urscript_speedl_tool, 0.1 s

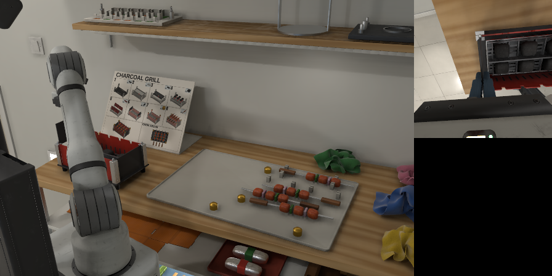R -534 605 1494, 0 100 0, 85 0 -53, 3. Base. Camera 1638, -1 42 91, 100 3 0

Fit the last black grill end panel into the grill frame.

speedl(in_tool([0.001, 0.001, 0.012, 0.00, 0.00, 0.00]), a=5)
rq_move(255)
set_base([0.000, 0.000, 0.00])
